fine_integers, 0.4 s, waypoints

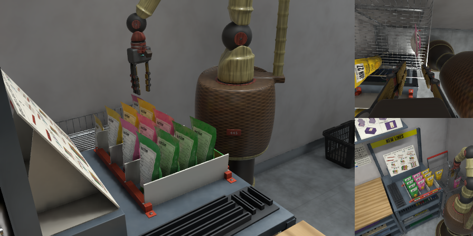R 140 -404 135, 1 1 -100, -72 70 0, 44. Base. Camera 1493 -22 600, -90 -15 -40, -15 99 -3
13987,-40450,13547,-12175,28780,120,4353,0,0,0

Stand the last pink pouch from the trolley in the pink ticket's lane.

8124,-44448,10382,-12245,28957,100,4591,-9,-10,0
